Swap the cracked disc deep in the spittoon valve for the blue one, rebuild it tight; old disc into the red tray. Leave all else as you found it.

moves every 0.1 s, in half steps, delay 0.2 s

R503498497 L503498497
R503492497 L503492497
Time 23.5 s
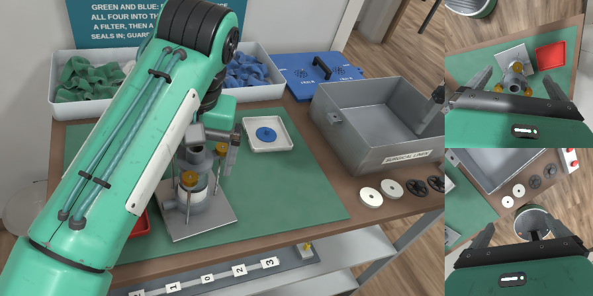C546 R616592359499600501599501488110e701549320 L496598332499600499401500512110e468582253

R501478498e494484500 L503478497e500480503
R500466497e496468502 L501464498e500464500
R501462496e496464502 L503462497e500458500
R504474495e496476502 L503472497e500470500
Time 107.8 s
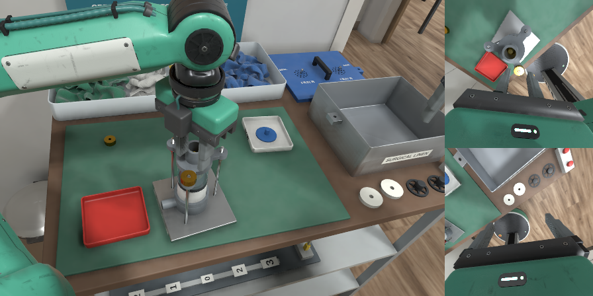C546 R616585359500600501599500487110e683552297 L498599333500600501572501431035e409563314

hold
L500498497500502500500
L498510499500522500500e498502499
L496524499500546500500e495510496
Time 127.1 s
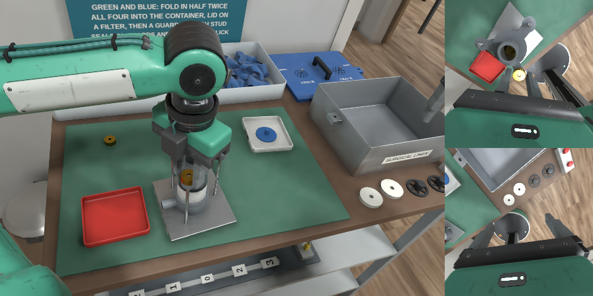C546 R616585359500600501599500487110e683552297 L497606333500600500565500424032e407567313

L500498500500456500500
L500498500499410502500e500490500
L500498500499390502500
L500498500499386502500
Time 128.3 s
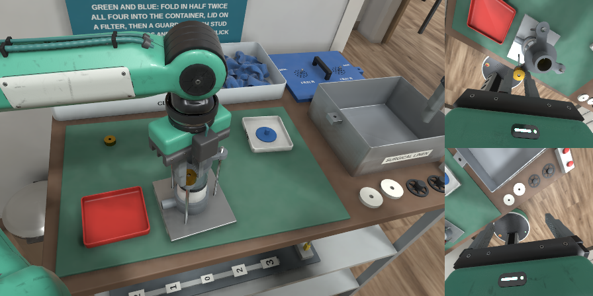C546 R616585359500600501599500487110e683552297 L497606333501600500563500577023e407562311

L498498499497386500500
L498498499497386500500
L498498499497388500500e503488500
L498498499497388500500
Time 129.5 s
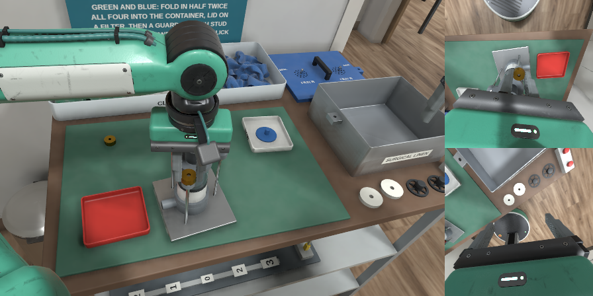C546 R616585359500600501599500487110e683552297 L497606333500600500407500462023e407556310

L500498497499388502500
L500498497499396502500e503488500
L501498498500434500500
hold
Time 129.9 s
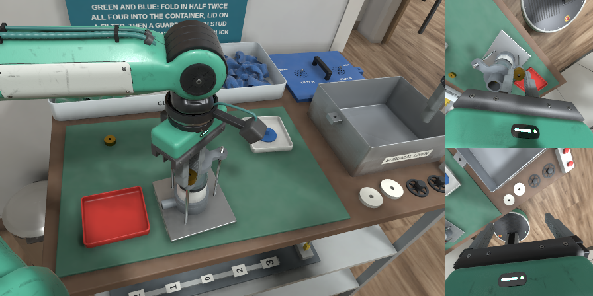C546 R616585359500600501599500487110e683552297 L497606333500600500457500410023e407554309

hold
L501498498500500500500
L501498498500500500510
L501498498500500500509
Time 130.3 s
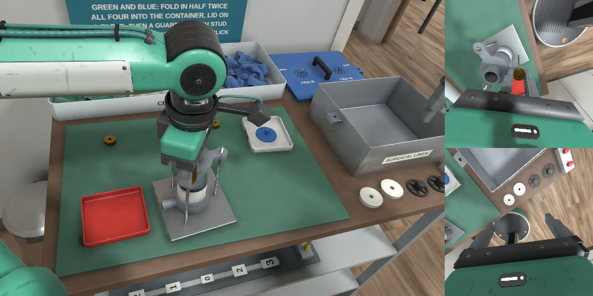C546 R616585359500600501599500487110e682552297 L497606333500600500475500403023e407553309

L501498498500510500500
L500498497500550500500
L500498497500590500500
L500498497501610498500e502508504
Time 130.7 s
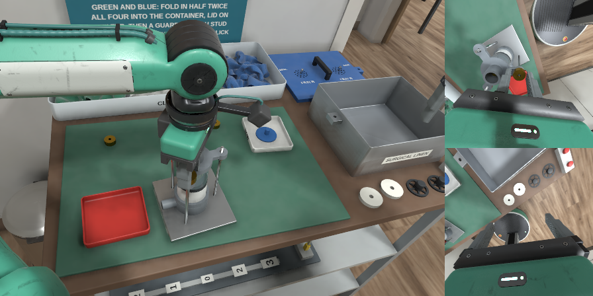C546 R616585359500600501599500487110e683552297 L497606333500600500460500408032e407554309

L500500497503614500500
L500500497503614500500
L500498497500612500500
L500498497500614500500e502506504
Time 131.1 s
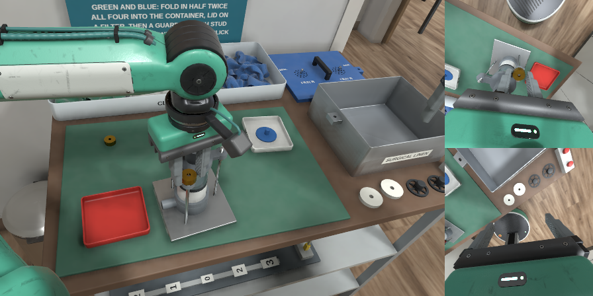C546 R616585359500600501599500487110e683552297 L497606333500600500405500469032e406556310

L500498497503614500500
L501498498503612500500
L501498498500612500500
L498500499500612500500e502506504
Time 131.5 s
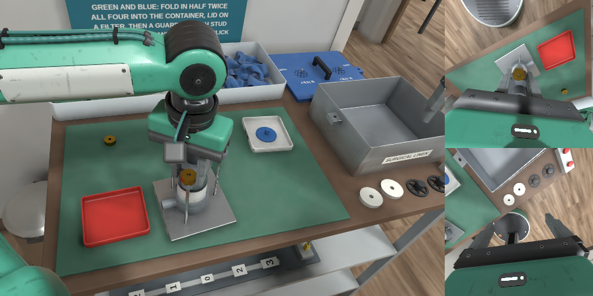C546 R616585359500600501599500487110e683552297 L497606333500600500414500552032e407559310

L498500499501612498500
L500498497503612500500
L500498497503612500500e502508504
L501500498501612498500
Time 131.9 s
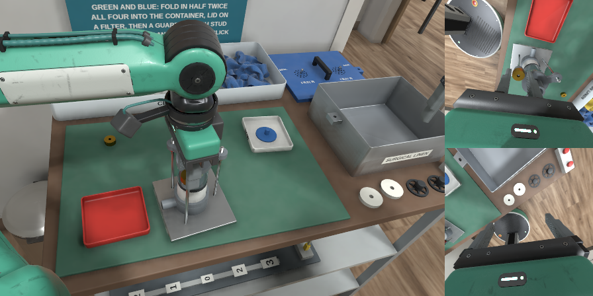C546 R616585359500600501599500487110e683552297 L497606333500600500483500599032e407561311

L501500498500612500500
L500498497503612500500e506508505
L500498497503612500500
L500498497503614500500
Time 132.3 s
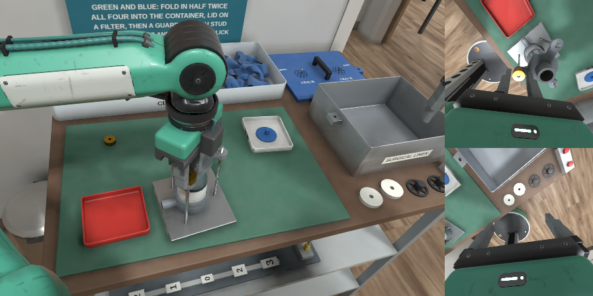C546 R616585359500600501599500487110e683552297 L497606333500600500571500570032e407563312

L501498498501612498500e502510504
L500500497500612500500
L500498497500606500481
L501498498501566498500e502502501
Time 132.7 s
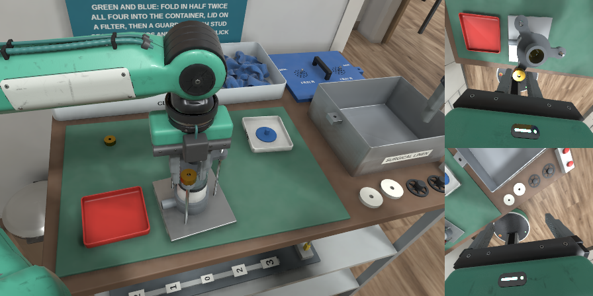C546 R616585359500600501599500487110e683552297 L497606333500600500600500504032e407565312

L501498498501514498500
L498498499500454500500
L498498499499410502500
L498498499499390502500
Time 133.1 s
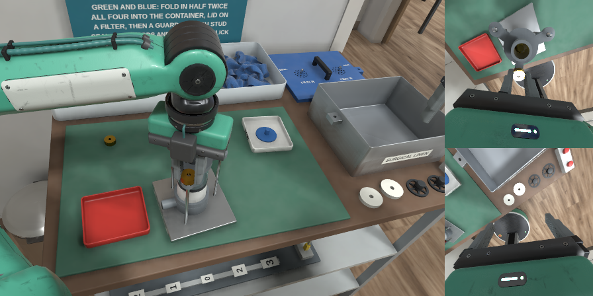C546 R616585359500600501599500487110e683552297 L497606333500600500600500499023e407565312

L500496497500386500500e500486497
L500496497499388502500
L500496497499386502500
L500496497499388502500e503488500
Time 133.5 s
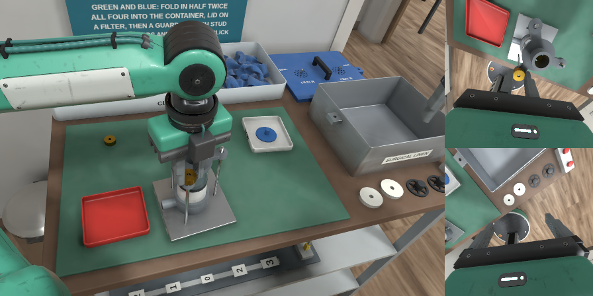C546 R616585359500600501599500487110e683552297 L497606333500600500567500575023e407563312

L500494497499386502500
L500494497499386502500
L500494497497388500500
L500494497497386500500e501486498
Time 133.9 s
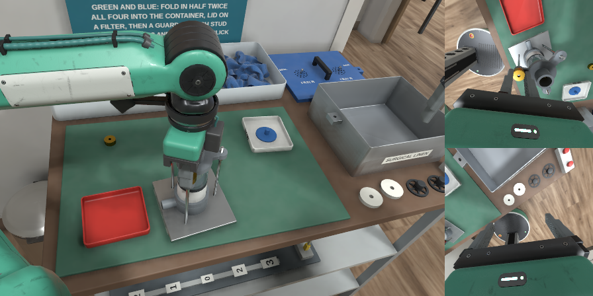C546 R616585359500600501599500487110e683552297 L497606333500600501498499600023e407561311

L500494497497386500500
L500494497499386502500
L500492497497388500500e503488500
L500492497497388500500e500484497
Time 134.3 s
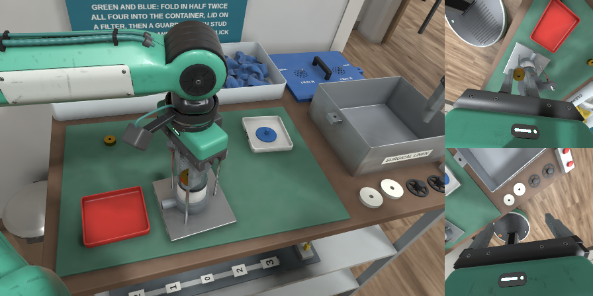C546 R616585359500600501599500487110e683552297 L497606333500600500417500555023e407559311

L500492497499386502500e503486500
L500492497500386500500e500490497
L500492497500388500500e501490498
L500492497497388500500e503488500
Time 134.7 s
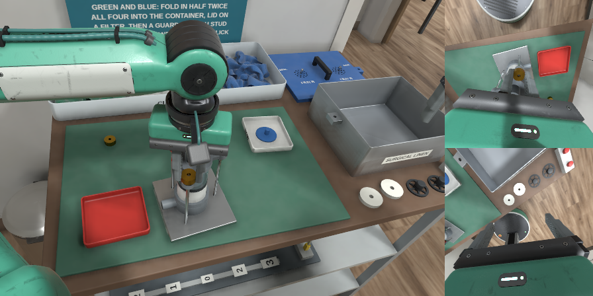C546 R616585359500600501599500487110e683552297 L497606333500600500401500483023e406556310

L501496498497388500500e503488500
L500498500499386502500
L501498498500394500500
L500498497500434500500
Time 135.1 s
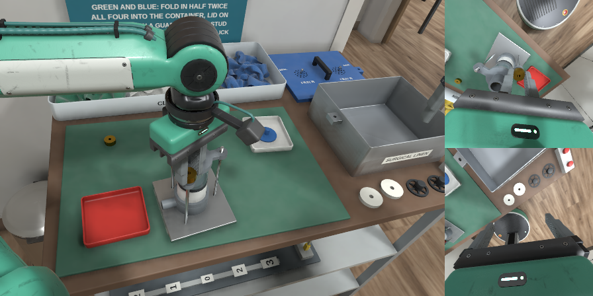C546 R616585359500600501599500487110e683552297 L497605333500600500457500410023e407553309

hold
hold
L501498498500500500500
L500494497
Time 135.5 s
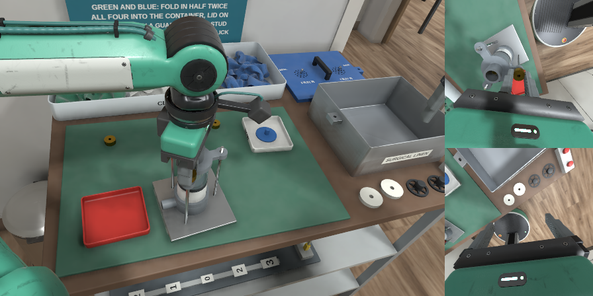C546 R616585359500600501599500487110e683552297 L497605333500600500475500403023e407553309

L495476503500506500500
L487460509500514500500
L469464524500524500500e489494482
L453480539503532500500
L438502550503540500500
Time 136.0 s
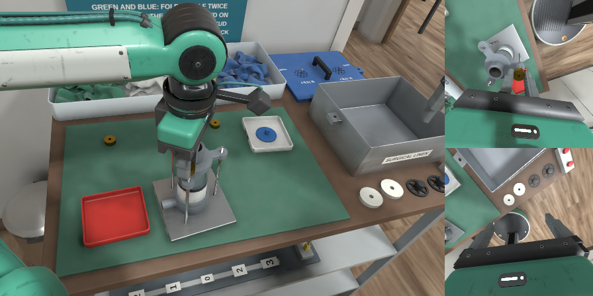C546 R616585359500600501599500487110e683552297 L495600335500600500468500405023e405552306

L429522558502544501500
L428534562500544500500
L427542563502548501500
L428546562503548500500
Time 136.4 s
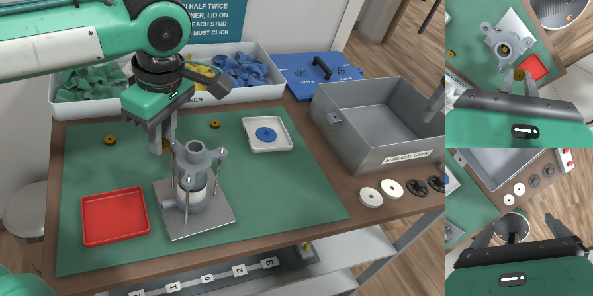C546 R616585359500600501599500487110e683552297 L481602347500600500441500419023e399559300

L429546560503548500500e489518485
L429548560502548501500
L429550560503550503500
L431554559503548500500
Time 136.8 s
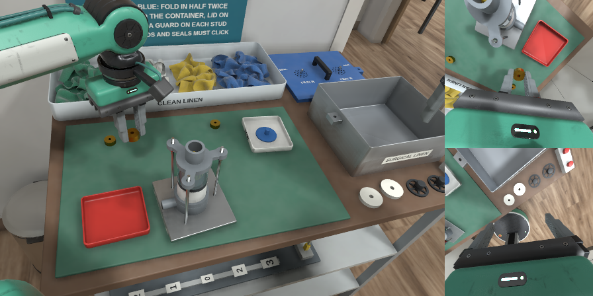C546 R616585359500600501599500487110e683552297 L465612361501600499416500446023e397564297

L432554557503548500500
L432556557503548503500
L436556556503548503500
L437558557503548500500e513510525
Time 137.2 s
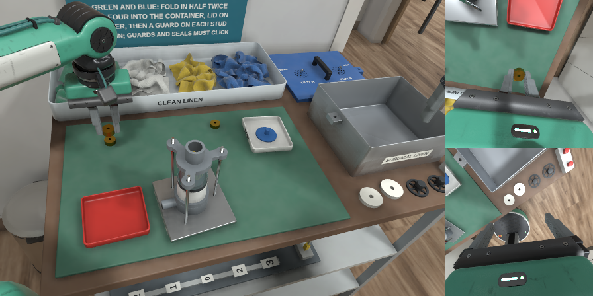C546 R616585359500600501599500487110e683552297 L449624374501600499402500480023e396568297

L440558554503546500500e515506526
L452554543502540501500
L469546529502530501500
L487534515503516500500
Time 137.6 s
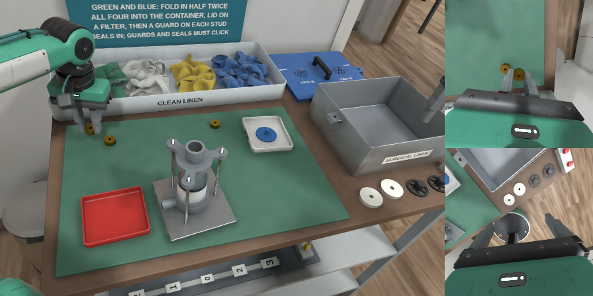C546 R616585359500600501599500487110e683552297 L435638386500600499401500514023e399570301

L497522503
L503510497502502501500
L503502497
hold
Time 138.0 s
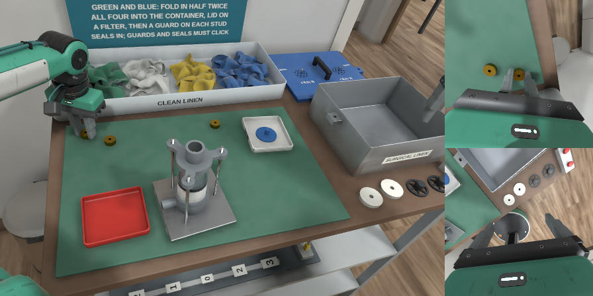C546 R616585359500600501599500487110e683552297 L432645389500600500403500525023e399572303

hold
L501498498
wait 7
L501498498500500500512
hold
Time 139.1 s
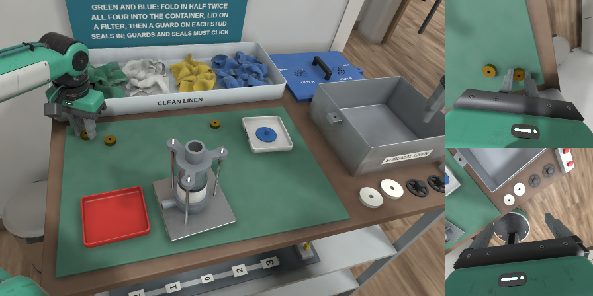C546 R616585359500600501599500487110e683552297 L432645389500600500403500525023e399572303

hold
hold
L503492497500502500500
L509472492500510500500
L520450486500522500503
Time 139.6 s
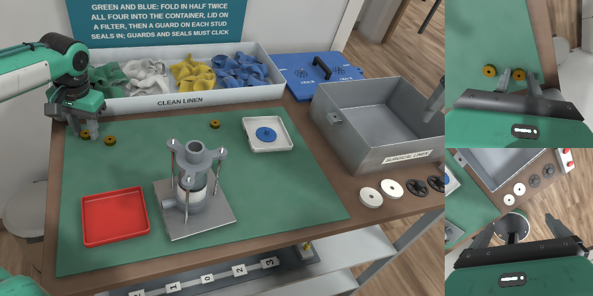C546 R616585359500600501599500487110e683552297 L432645389500600500403500526035e400572303

L540436472500542500500
L559430459502558501503
L572432454502564501500
L577438450500566500500e500480497
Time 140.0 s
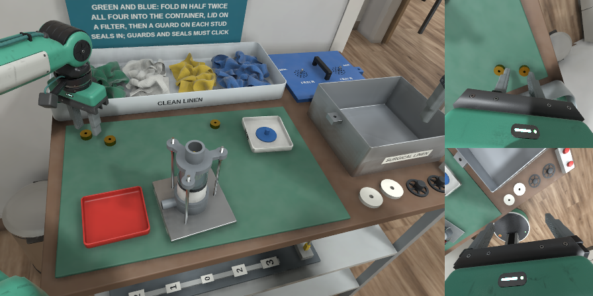C546 R616585359500600501599500487110e683552297 L440632384500600500415500553041e398570300

L579444449498566499500e503478503
L577446448498564499505
L577448448500564500500
L580448447500564500500
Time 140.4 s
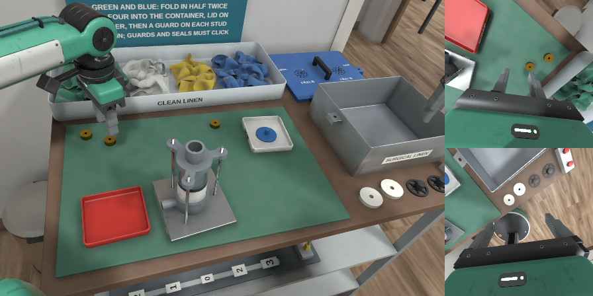C546 R616585359500600501599500487110e683552297 L457620373500600500451500587046e398566300

L583450447500564500500
L583450447500566500504
L581452446500564500500e525470529
L580454445498564499500
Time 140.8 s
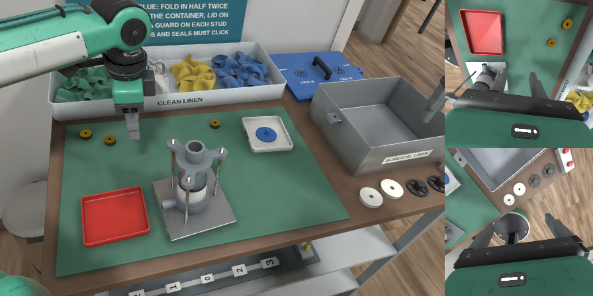C546 R616585359500600501599500487110e682552297 L475609362500600501499499600050e401562304

L582452444498566499500
L579456449500562500500
L565464456500550500500
L549472465498538499500
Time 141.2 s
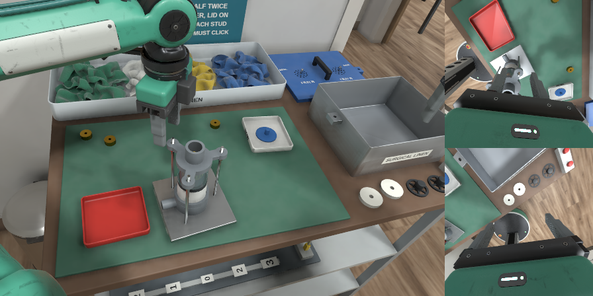C546 R616585359500600501599500487110e682552297 L490600352500600500541500591050e408556311

L527484481498520499500
hold
L498498499501500498500
L498498499
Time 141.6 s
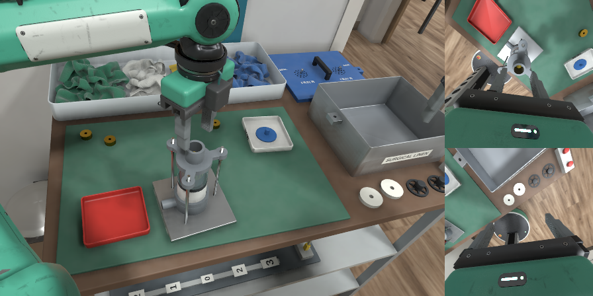C546 R616585359500600501599500487110e682552297 L499595346499600500561501579050e412554315

Re500492503 L500502497500500500500e500494503
L500520497e497500503
L498536499
L498542499
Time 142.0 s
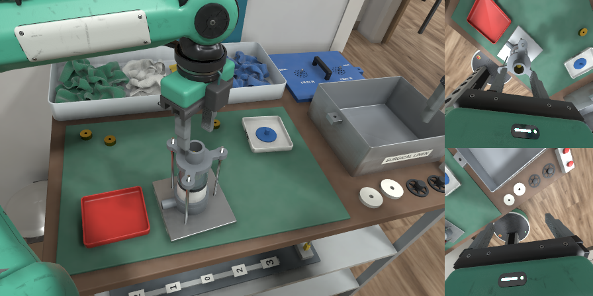C546 R616584359500600501599500487110e683551296 L499596346500600500561500579050e411553315

L498536499
L498528499
L500520497
hold
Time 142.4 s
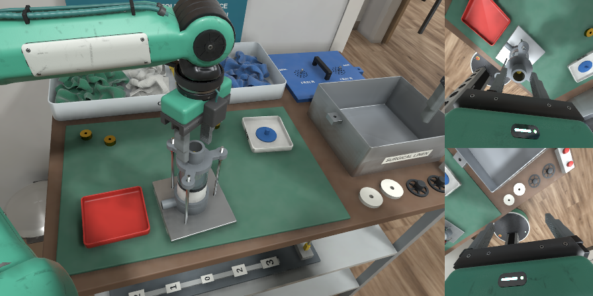C546 R616585359500600501599500487110e683551296 L498605346500600500561500579050e410557315

hold
L501498498500500500460
L500498497500500500460
L500498497500500500462
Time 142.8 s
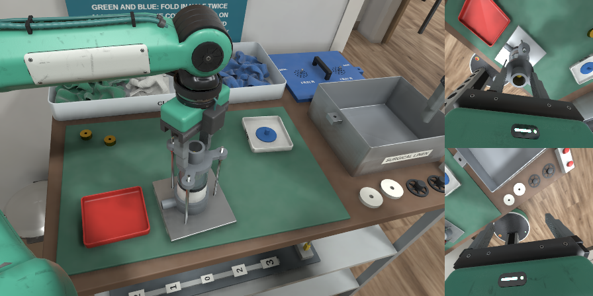C546 R616585359500600501599500487110e683551296 L498607346500600500561500579048e410558315

hold
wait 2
L500480497
L500460500
L492452512
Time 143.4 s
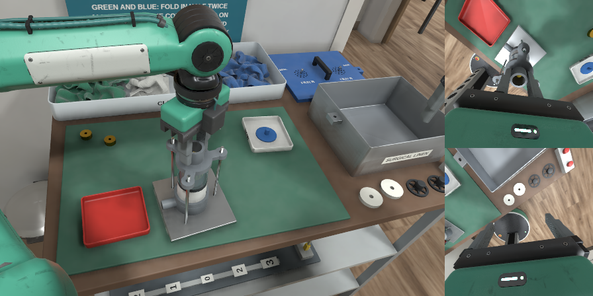C546 R616585359500600501599500487110e683551296 L498606346500600500561500579033e410557315

L483456525
L467466551503502500500e498488493
L458482567
L452498577500502500500
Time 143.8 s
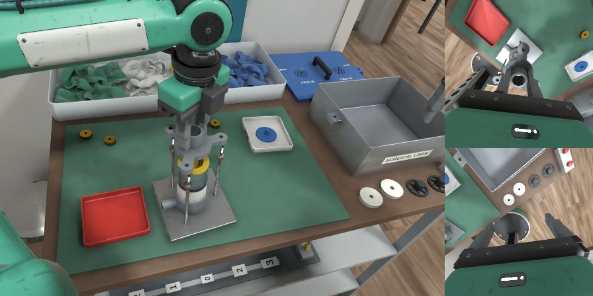C546 R616585359500600501599500487110e683551296 L496597350500600500562500579033e410554314

L451512582
L455530577502502501500
L457548571
L463564561503502500500e503520508
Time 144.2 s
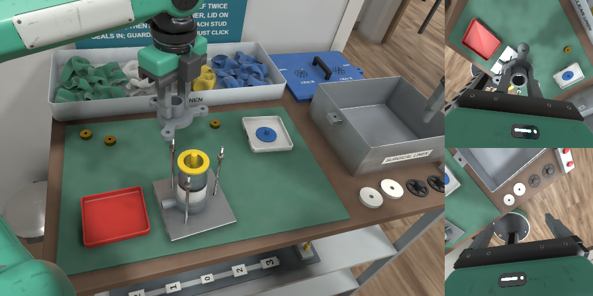C546 R616585359500600501599500487110e683551296 L484599370500600499563501578033e410557314

L470578550
L477588539
L485594527502502501500
L490596518
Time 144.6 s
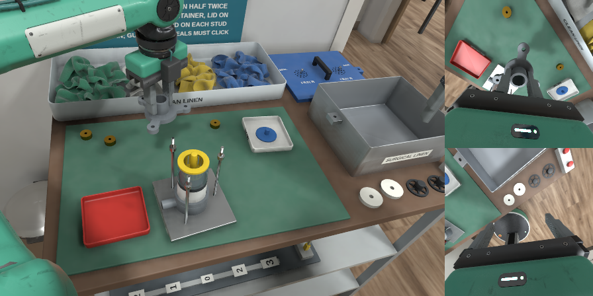C546 R616585359500600501599500487110e683551296 L478613381500600499564500577033e410563316

L494592510e508532512
L497576503500502500500e505524507
L500556500e506518508
L498538499e505516507
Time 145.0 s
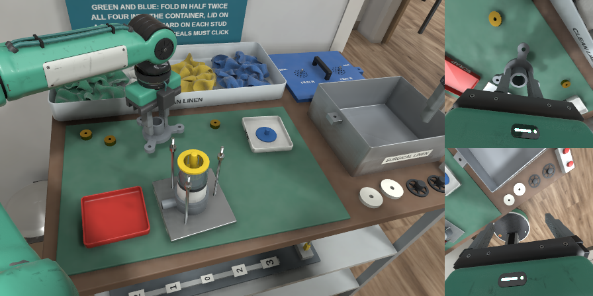C546 R616584359500600501599500487110e683550296 L475634385500600499565501576033e411570318

L498524499e503510505
Re497506503 L500512497e505506504
hold
L503500497
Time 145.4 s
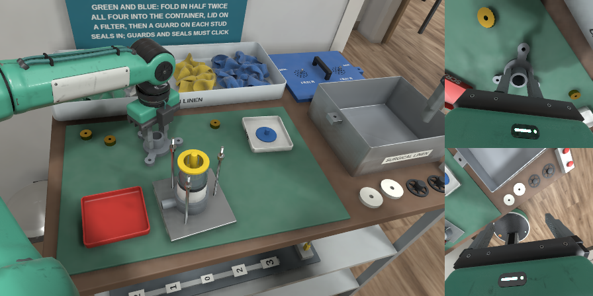C546 R616585359500600501599500487110e683551296 L475642385500600500565500576033e411572318

hold
L500498497
hold
hold
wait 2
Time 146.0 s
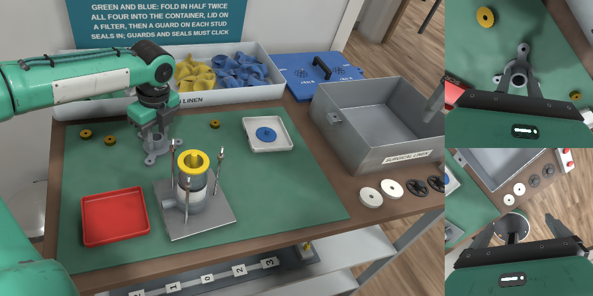C546 R616585359500600501599500487110e683551296 L475642385500600500565500576033e411572318

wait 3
L500498497500500500517
hold
hold
L501498498
hold
L501484498
L501466498501500498505
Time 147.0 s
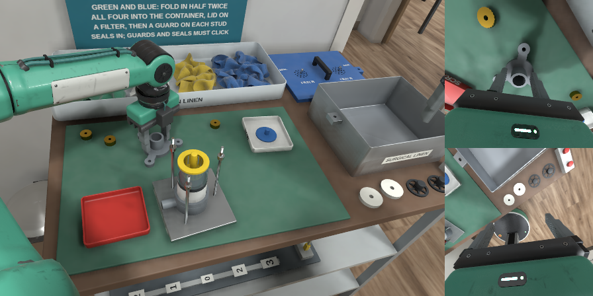C546 R616585359500600501599500487110e683551296 L475642385500600499565500576050e411572318

L504440495
L505414491502500501505
L510400482502498501500
L516398472500498500505e501464498
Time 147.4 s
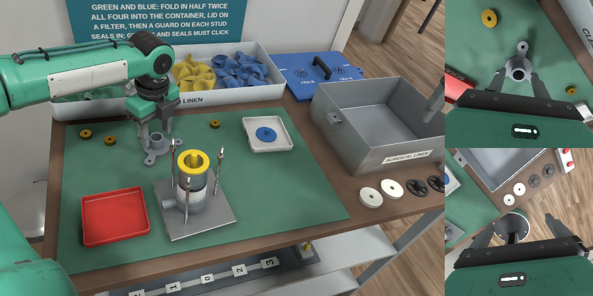C546 R616585359500600501599500487110e683551296 L476630384500600500565499576060e410568317

L524404457497498500500e500458494
L533416441497498500505e501466496
L542430428500498500500
L548446417500498500500
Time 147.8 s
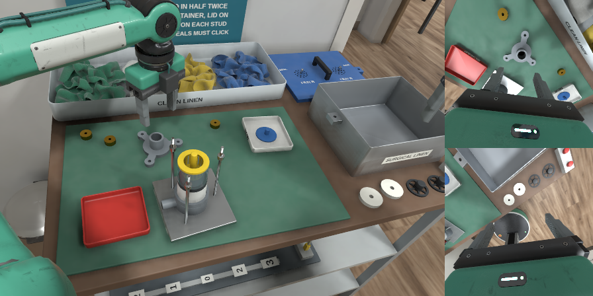C546 R616585359500600501599500487110e683551296 L479612377500600500564500577070e409561315

L553464408
L554480407497496500500
L551492414e506488505
L540500429500498500503e506490505
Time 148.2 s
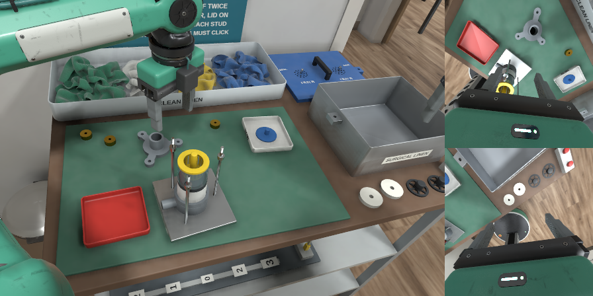C546 R616585359500600501599500487110e683550296 L491601357500600500562500579070e409557314

L526502454e508494507
L513502479
hold
hold
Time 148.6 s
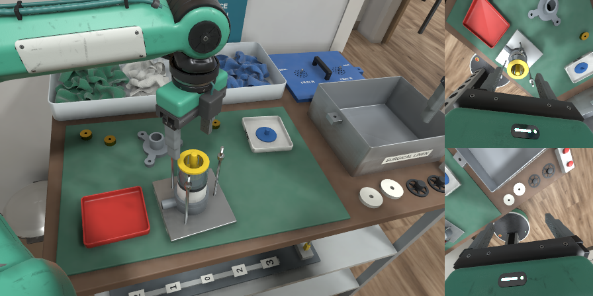C546 R616585359500600501599500487110e683551297 L497601347500600501561499579073e410555314

hold
hold
L500516497
L500536497
